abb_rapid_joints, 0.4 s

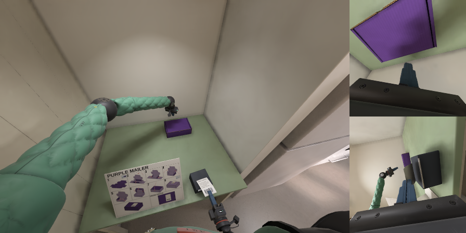R joints -42 42 -31 126 -92 -42 17, 337 -230 127, 98 11 -17, -17 -4 -98, 0. L joints 78 9 -107 56 81 -49 27, 998 -61 180, 30 -15 -94, 45 89 0, 0. Torso joints 928. Base. Head -5 41. Camera 145 -11 915, 74 -6 -66, -8 -100 0
T_ROB_R: MoveAbsJ [-41.5,42.0,-30.7,126.4,-92.0,-41.6,17.4], vmax, fine, tool0;
T_ROB_R: g_MoveTo 0.1;
T_ROB_L: MoveAbsJ [77.8,9.3,-107.2,56.1,80.5,-49.0,27.1], vmax, fine, tool0;
T_ROB_L: g_MoveTo 0.0;
Set_torso [928.2];
Set_base [0.0,0.0,0.0];
Set_head [-4.6,41.3];

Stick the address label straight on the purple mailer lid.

T_ROB_R: MoveAbsJ [-40.5,41.4,-29.9,128.0,-88.3,-40.3,13.6], vmax, fine, tool0;
T_ROB_L: MoveAbsJ [77.8,9.3,-107.2,56.1,80.6,-48.9,26.9], vmax, fine, tool0;
